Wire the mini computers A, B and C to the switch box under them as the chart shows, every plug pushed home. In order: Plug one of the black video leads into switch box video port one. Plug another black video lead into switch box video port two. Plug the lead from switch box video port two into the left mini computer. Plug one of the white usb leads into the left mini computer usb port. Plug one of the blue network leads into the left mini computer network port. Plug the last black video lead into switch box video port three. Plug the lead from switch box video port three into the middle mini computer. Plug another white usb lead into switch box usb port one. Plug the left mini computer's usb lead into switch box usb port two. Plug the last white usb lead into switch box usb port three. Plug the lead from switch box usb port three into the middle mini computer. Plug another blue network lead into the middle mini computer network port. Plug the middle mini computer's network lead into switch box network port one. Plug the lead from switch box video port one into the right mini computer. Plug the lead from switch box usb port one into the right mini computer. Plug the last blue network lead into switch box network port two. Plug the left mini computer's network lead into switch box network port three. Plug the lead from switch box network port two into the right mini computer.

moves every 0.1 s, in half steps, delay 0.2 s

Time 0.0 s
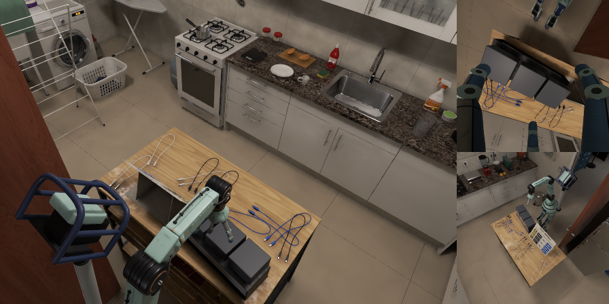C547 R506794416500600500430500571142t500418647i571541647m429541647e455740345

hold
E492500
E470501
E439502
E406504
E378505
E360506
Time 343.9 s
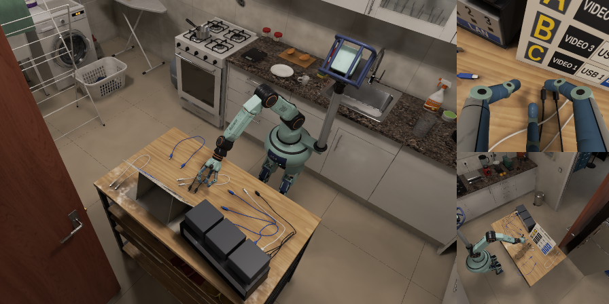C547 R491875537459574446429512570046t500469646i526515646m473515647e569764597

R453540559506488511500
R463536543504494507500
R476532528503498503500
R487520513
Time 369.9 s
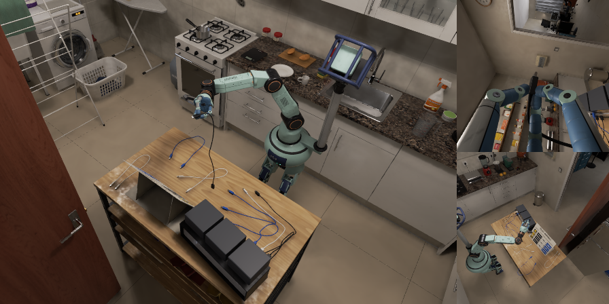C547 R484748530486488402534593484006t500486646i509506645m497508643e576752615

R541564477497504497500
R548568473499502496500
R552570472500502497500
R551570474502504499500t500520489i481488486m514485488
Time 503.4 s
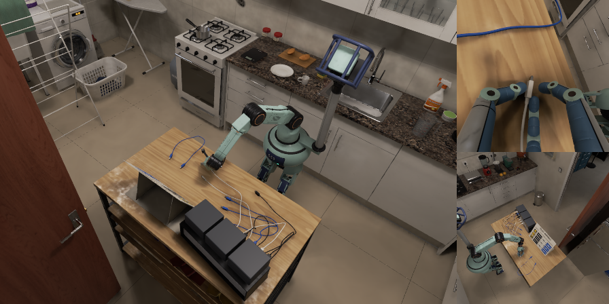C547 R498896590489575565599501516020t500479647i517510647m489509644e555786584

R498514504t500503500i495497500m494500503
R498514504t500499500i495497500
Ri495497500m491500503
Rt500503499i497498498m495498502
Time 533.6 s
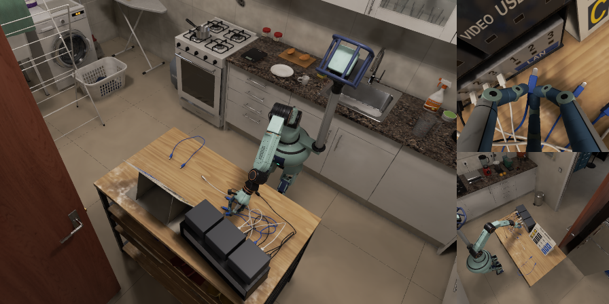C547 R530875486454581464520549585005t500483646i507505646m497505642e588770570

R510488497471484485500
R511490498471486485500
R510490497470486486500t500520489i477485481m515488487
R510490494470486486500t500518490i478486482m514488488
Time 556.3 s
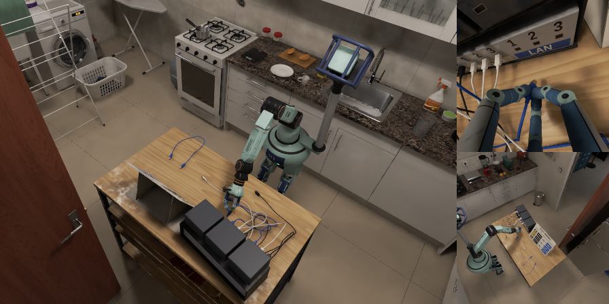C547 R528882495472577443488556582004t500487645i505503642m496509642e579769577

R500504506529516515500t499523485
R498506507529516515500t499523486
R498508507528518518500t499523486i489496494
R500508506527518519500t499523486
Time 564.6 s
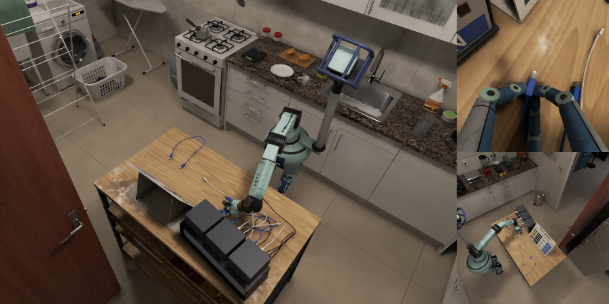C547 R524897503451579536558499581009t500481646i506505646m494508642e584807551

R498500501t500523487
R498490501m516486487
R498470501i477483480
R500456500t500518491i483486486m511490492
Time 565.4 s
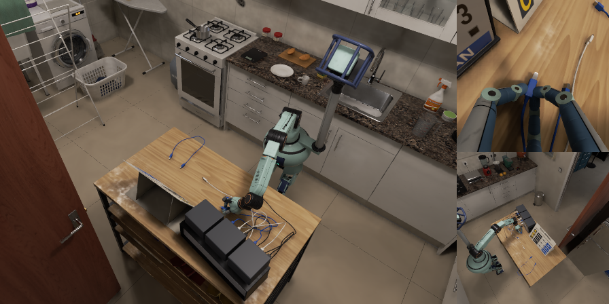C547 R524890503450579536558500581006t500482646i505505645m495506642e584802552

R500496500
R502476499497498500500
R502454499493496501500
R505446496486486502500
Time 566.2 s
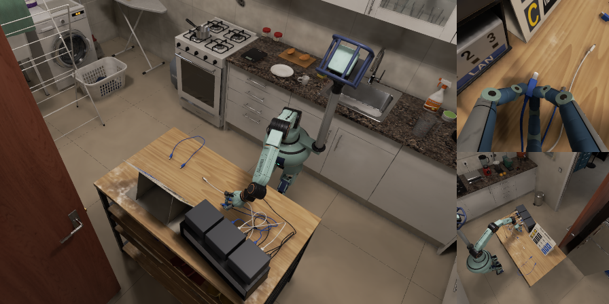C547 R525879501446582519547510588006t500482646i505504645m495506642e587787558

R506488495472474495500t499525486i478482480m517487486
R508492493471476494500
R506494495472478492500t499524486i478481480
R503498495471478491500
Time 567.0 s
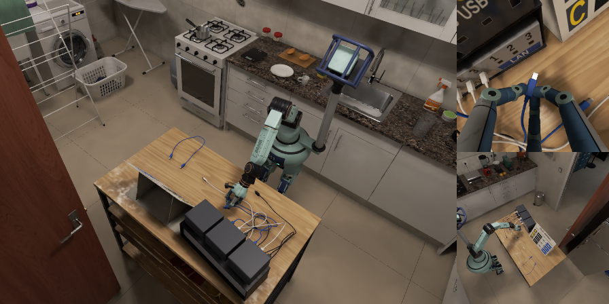C547 R527876497455584469520543588006t500482646i506504645m496506641e586766575

R502506493470482489500
R502508493468482490500t499524486i479481481
R502510493467482489500t499522488i482482484m514488489
R501512492467484489500t499520489i485483486m511490491
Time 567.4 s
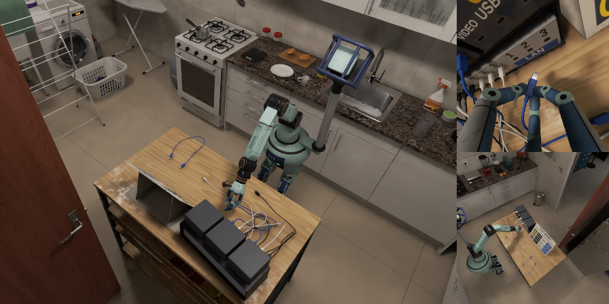C547 R528876495469576443511563577006t500482646i506504645m496506641e582765579

R501512492467484489500t499523487i482482483m514488488
R501514492467484489500t499525485i479481480m516487486
R499512490467486489500t499525485
R498514489467486489500t499524486i479480481
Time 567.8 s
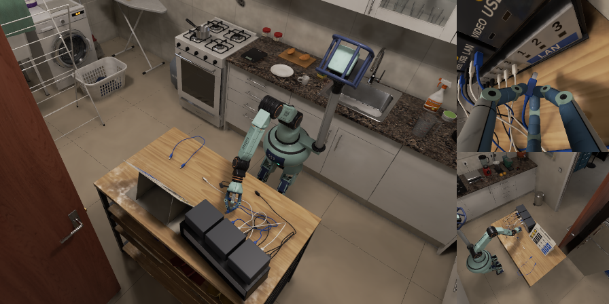C547 R529878492483561423508579561006t500482646i506504645m496506641e575769580

R498516489467484489500t499524486
R495516488467484489500
R495516488467484489500
R495520485465484490500
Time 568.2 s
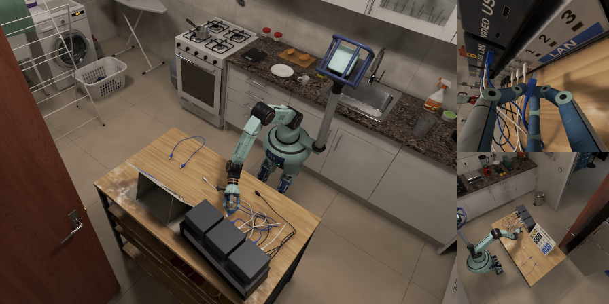C547 R529881489496542409510591541006t500482646i506504646m496506641e566779578

R493522485465484493500
R490522482468484496500
R489522481472488498500
R486522480480492501500
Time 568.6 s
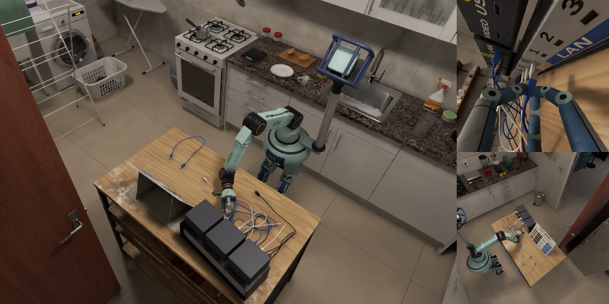C547 R528884485510518402513597519006t500482646i506504646m496506641e556795576

R483520480487496503500t499525485i480480481
R490512488493498504500t499522487i483481484m514488489
R497504497t499518490i489483489m509491493
Rt499518490
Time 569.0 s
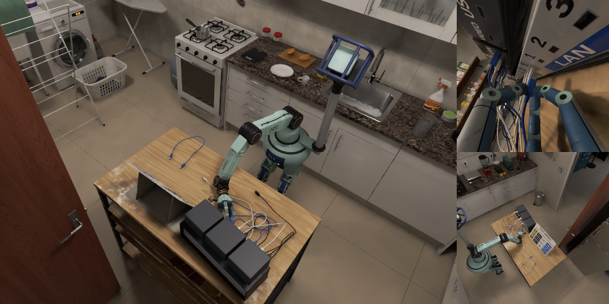C547 R525888481515505401511599506006t500482646i506504646m496506641e552811574

Rt499519490
Rt499520490
Rt499520489
R499500498t499520490i489484490
Rt499520490
Rt499520490
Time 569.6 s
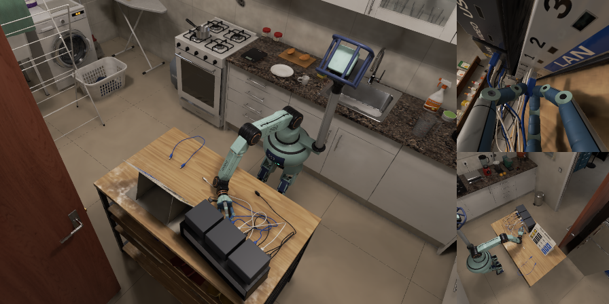C547 R525888481515504401510599506006t500481646i506503646m496506641e552812573

R500498500t499520489m508491493
Rt499520489
Rt499520489i489485490
R499502498t499520489
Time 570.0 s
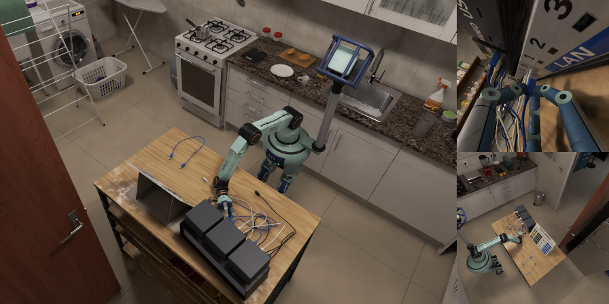C547 R525888481515504401510599506006t500481646i507503646m496506641e552812573

R494502490499504490500t499520489
R489504481499508477500t499520489
R486504480498508483500t499520490m508490493
R487502485t499520490i490485491
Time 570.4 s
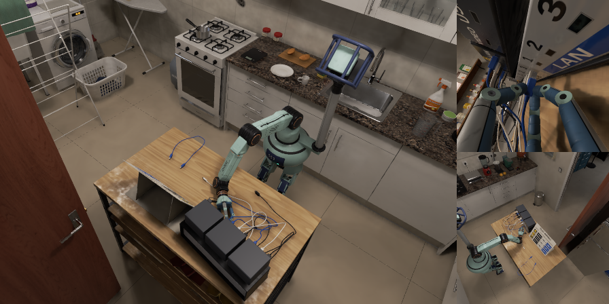C547 R524888479514503401516599505006t500481646i507504646m496506641e552813573

R492500491t499520490
R495500494t499520489
R495500494t499520489
R495500494t499520489
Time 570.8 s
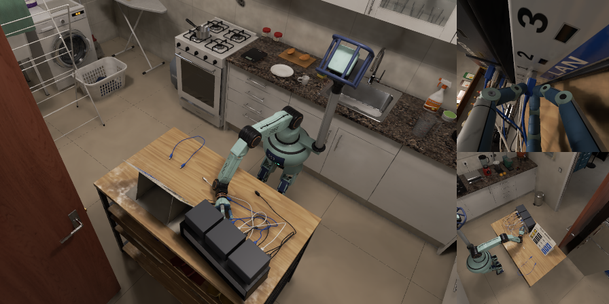C547 R522889476511502401521598504006t500481646i507504646m496506641e552816572

Rt499521489
R497500497502500499500t499523487i487484489m511488490
Rt499525485i485483486m514486487
Rt499527484i482482484m516485485
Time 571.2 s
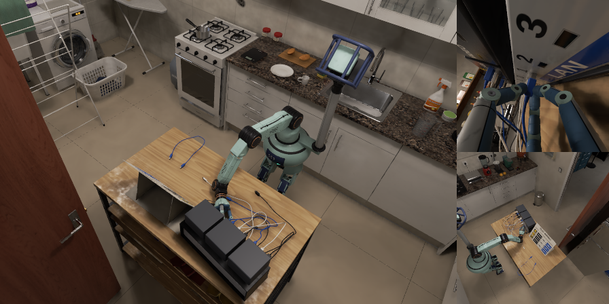C547 R521889476511502401521598504006t500482646i507504646m496506641e552817572

Rt499525485
R495502494t499525485
R491502489t499525485
R490502488t499525485
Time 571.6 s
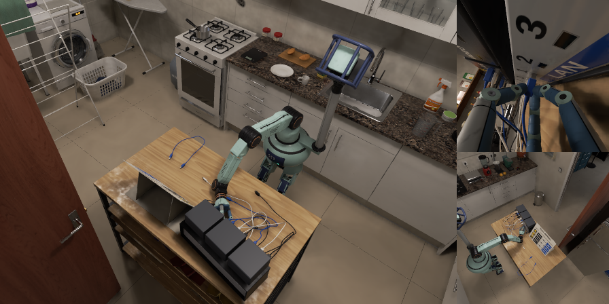C547 R521888475511502401521598505006t500482646i506503646m496506641e552817572

R488502486t499525485i483482485
R486502483t499525485
R486502480t499525485
R490502485t499525485m515484485
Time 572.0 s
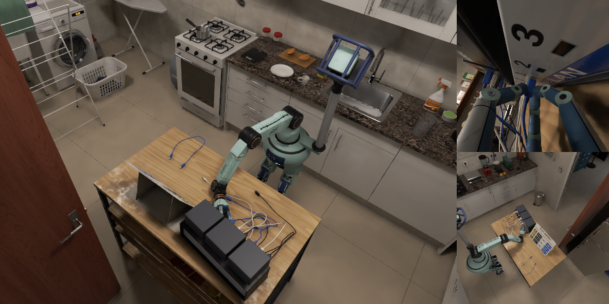C547 R519889474511502401521598505005t500482645i506504646m496506641e552819572

Rt500523488i474485477m516487487
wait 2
R492502491t500519491i479487483m513489490
R495502494t500507497i491494495m506495497
R496500495t500499500i501500500m499500500
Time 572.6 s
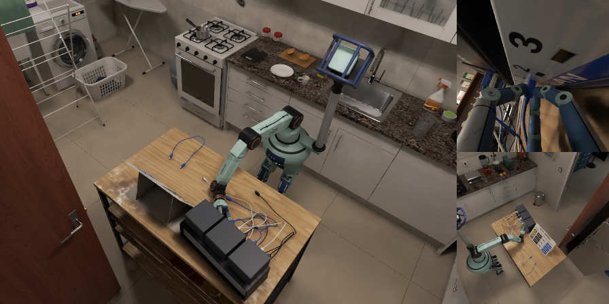C547 R519889473512502401521598504005t500482645i505504645m496507641e552820571

R497500500t500497500i502501500m498501500
Rt500496500i504502500m496502500
R501500502t500486500i518510500m485506503
R505500506t500486500m480507504
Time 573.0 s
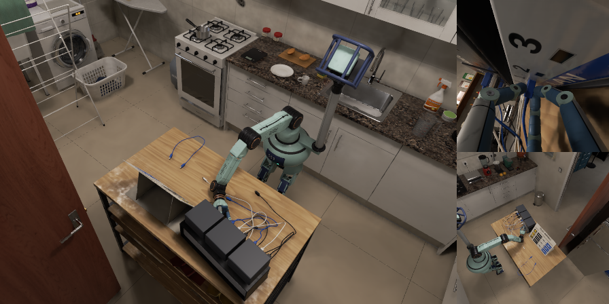C547 R518889473511502401521598505010t500480646i507506646m494508642e552819572

R505498512t500494501i514507501m484506504
R502496524
R500494537501498502500i503501500
R497494539505498509500
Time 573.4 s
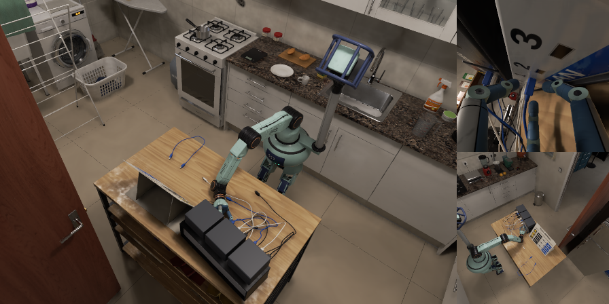C547 R519888475511502401521598505043t500467646i523514646m477514645e552818572

R496492535512498516500t500501500i501500500m499500500
R499494533518496524500i501500500
R497492534522494529500
R499490533523494530500
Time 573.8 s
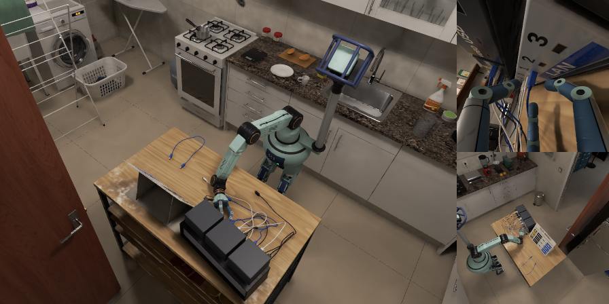C547 R519887483511507401515598509045t500469647i526515646m474516646e550811575

R498488528523496530500
R498486523523496530500
R500486518523496530500
R502486514523496527500
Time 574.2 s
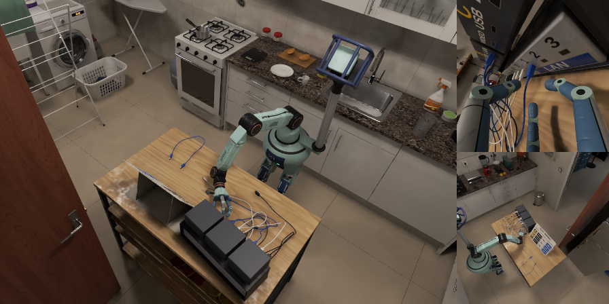C547 R518886490511526404493597525046t500469647i527515646m474516646e552798580

R502486511523494527500
R502484506523494530500
R503484503523496530500
R506484500523496530500
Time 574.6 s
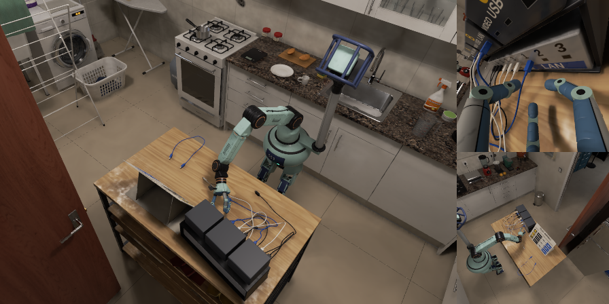C547 R518883494507544410472587540046t500469647i527515646m474516646e556787582

R504482499523496530500
R505482496522496529500
R505482493522496529500
R506482492523496530500
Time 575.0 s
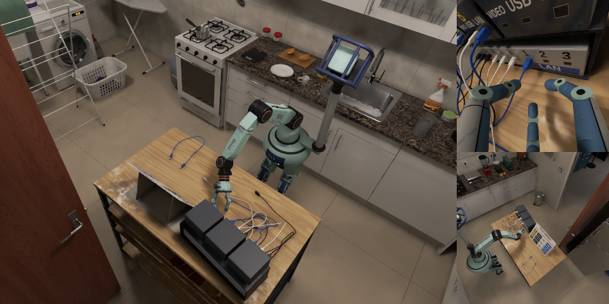C547 R519880494498559419451570552046t500469647i527515646m474516646e563778582

R508482491523496530500
R508484488523496527500
R506486489522498526500
R505486490518498524500
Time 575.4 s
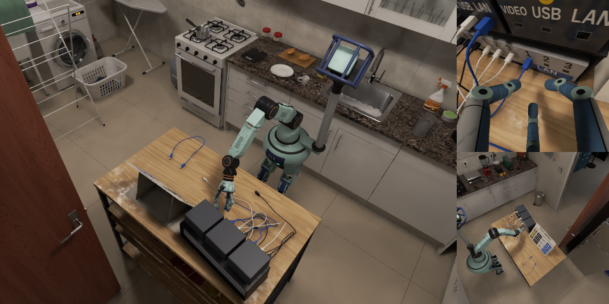C547 R520877493487570429436548560046t500469647i527515646m474516646e571771581

R506488492515498521500
R503492495510498512500
R502496499
hold
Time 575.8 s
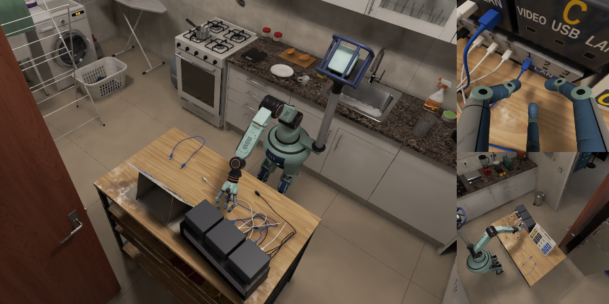C547 R520874491475575439428527564046t500469647i527515646m474516646e577768580

hold
hold
hold
R511488506500506500500
R522478513499514498500
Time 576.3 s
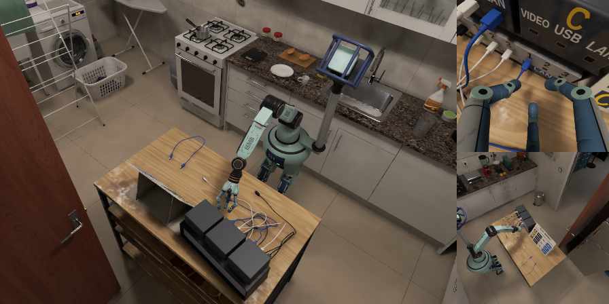C547 R521873491474576440427525564046t500469647i527515646m474516646e577768580

R533480519499524496500
R541490523500532494500
R542496522499536496500
R541500523497536497500
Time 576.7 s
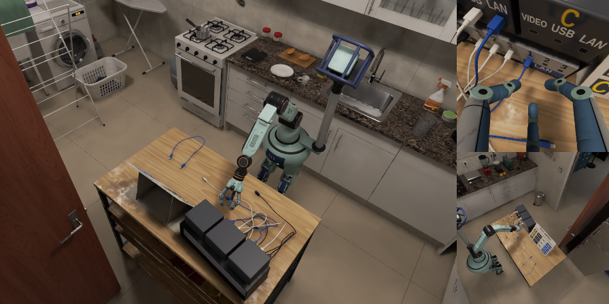C547 R526869494468576444437527573046t500469647i527515646m474516646e582763582

R541506526495536497500
R541506523495536497500
R541508523496538498500
R541508523496538501500
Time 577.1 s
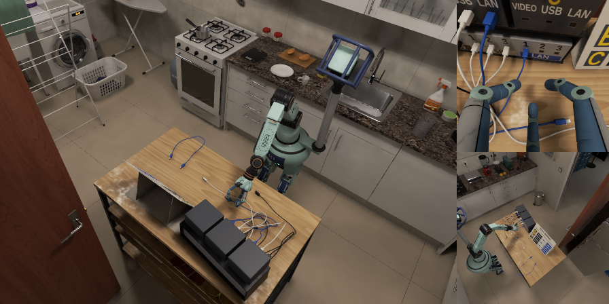C547 R534869499455575452459531586046t500469647i527515646m474516646e589758583

R541508523496536501500
R542510522497536503500
R541510520500538503500
R539510521501538502500
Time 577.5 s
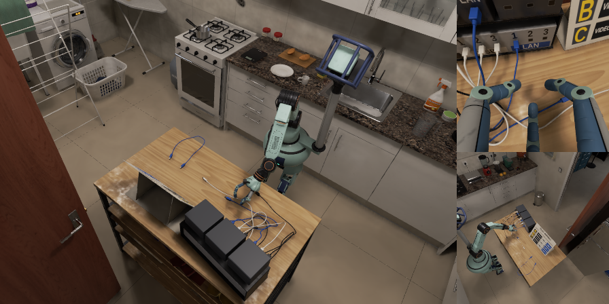C547 R543870505443574463484534593046t500469647i527515646m474516646e596757581

R537510518503538500500
R536512517506538500500
R536512517506536500500
R536512517506536500500
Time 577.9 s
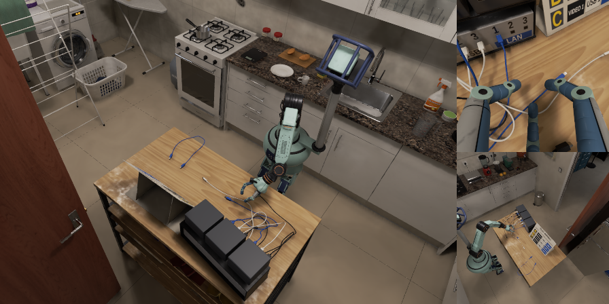C547 R551872510434573482510533594046t500469647i527515646m474516646e602758577

R533512517507538499500
R531512515509538498500
R530512516509536495500
R529512515508536493500
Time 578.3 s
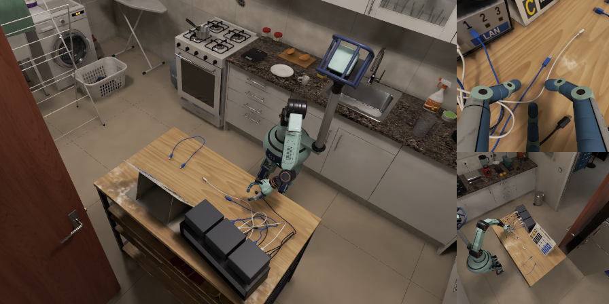C547 R558875515432573504536529589046t500469647i527515646m474516646e606763571

R527512513508536493500
R527514513509536495500
R526514515509536492500
R524514516511536491500
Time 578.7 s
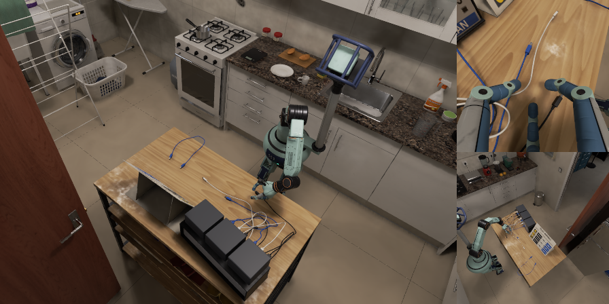C547 R564877518438575523557523579046t500469647i527515646m474516646e607768565

R523516515511534491500
R525518513509532489500
R523520515511530488500
R522524513512526490500
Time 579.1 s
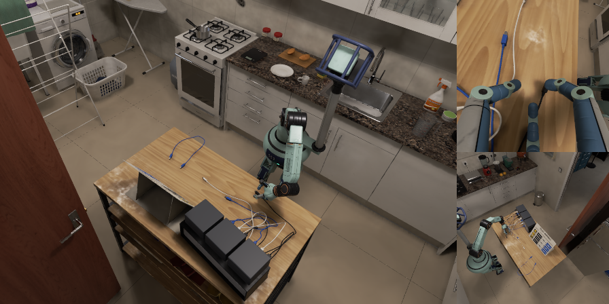C547 R571880523453576545579513561046t500469647i527515646m474516646e607775560

R516528510511518491500
R512528508508510493500
R507518505
hold
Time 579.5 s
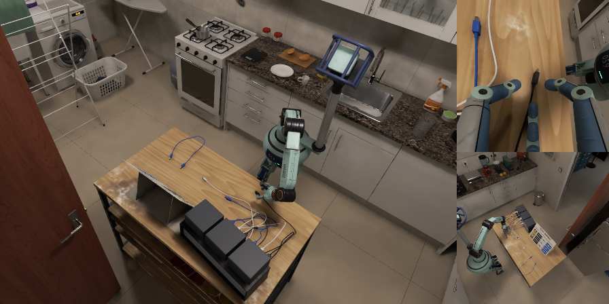C547 R576886525467574558588502547046t500469647i527515646m474516646e604782555

R500500500500500500500
hold
R498500504t500505500i496498500m504498500
R491508523500504500500
R484516543500508500500t500505500i496498500m504497500
